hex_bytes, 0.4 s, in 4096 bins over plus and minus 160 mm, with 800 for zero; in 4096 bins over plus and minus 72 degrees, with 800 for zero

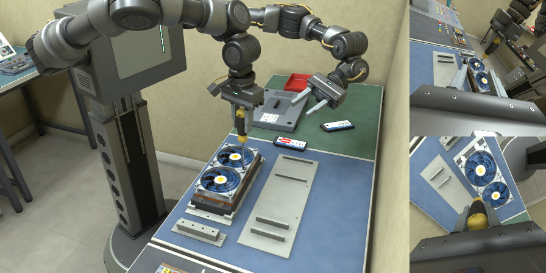R 69 489 808, 0 100 0, -68 0 73, 33. L 247 481 872, -82 27 -51, -57 -28 77, 46. Base. Camera 717, -4 54 84, 100 7 0

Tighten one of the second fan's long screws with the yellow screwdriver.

8107FD7FE7FF800278FF180080080080080080093D800800800
